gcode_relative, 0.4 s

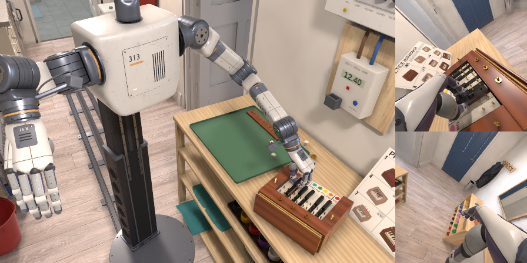R 390 -410 577, 0 0 -100, 94 -34 0, 96, tips 15 -12 123, 21 106 124, 4 106 125, -13 107 122, -28 104 102. L 510 378 131, 3 -2 -100, -100 0 -3, 7, tips 15 -34 124, 24 -57 125, 6 -56 125, -10 -43 56, -22 -42 51. Base. Camera 905 -492 1056, -59 53 -61, 66 75 0

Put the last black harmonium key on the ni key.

T2 G91 G1 X0.3 Y-2.0 Z-6.6 A4.4 B0.3 C0.0 S0.0
